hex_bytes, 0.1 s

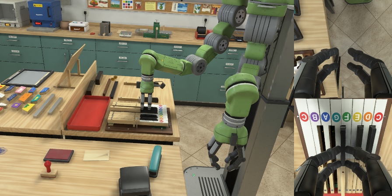R 26 594 1093, -1 100 -1, 0 -1 -100, 4, tips 19 -9 146, 18 11 145, -18 10 146, -18 -10 146. L 268 505 585, 0 100 0, 99 0 -12, 18, tips 19 17 147, 18 -17 146, -18 -17 146, -18 17 146. Base. Camera 677, 2 45 89, 100 -6 0

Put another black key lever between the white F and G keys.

8057F881C800800800FFF800800800800800800800800800800800800800800800800800800DA9800800800800800800800800800800800800800800800
